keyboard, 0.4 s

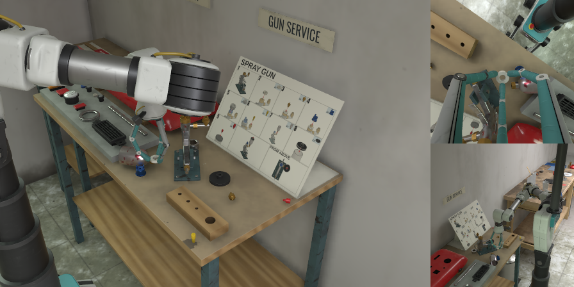R -174 736 1067, 0 100 0, -66 0 76, 26, tips 0 -19 199, 17 10 198, -17 10 199. Base. Camera 814, 0 54 84, 100 0 0

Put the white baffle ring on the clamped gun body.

> d41 r63 w58 q21 x15
